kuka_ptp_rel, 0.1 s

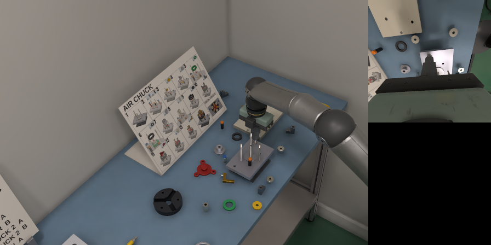R joints -25 49 -30 70 25 67 65, 670 93 89, 0 0 -100, -95 -32 0, 0. Torso joints 494. Base. Camera -197 790 1256, 64 -31 -70, -51 -85 -9

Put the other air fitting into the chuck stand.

PTP_REL {A1 -0.07, A2 -0.36, A3 -0.10, A4 -0.29, A5 -0.17, A6 0.58, A7 0.18}
GRIP(0.2)
